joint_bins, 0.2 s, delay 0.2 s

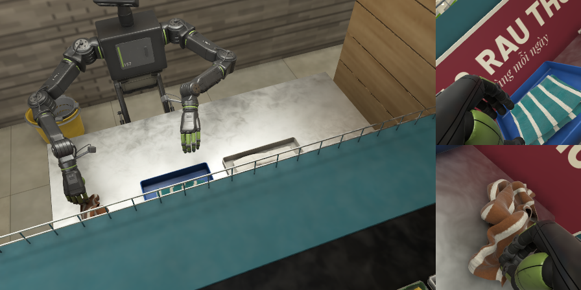R joints 75 47 -73 65 -114 53 -161, 665 -364 896, 4 0 -100, 100 1 4, 0, tips 16 49 120, 21 58 126, 4 55 124, -13 51 121, -27 53 110. L joints 84 31 -75 86 -132 54 -138, 664 75 1031, 35 -12 -93, -87 32 -37, 41, tips 15 -19 124, 21 -75 126, 4 -75 125, -12 -76 122, -28 -77 109. Torso joints 383. Base. Camera 1592 -105 2164, -61 20 -77, 34 94 -2

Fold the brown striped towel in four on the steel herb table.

129 132 129 137 125 129 134 0 128 129 128 128 128 128 128 128 128 128 128 128 128 128 128 128 128 128 128 128 128 128 109 128 128 128 128 128 128 128 128 128 128 128 128 128 128 128 128 128 128 128
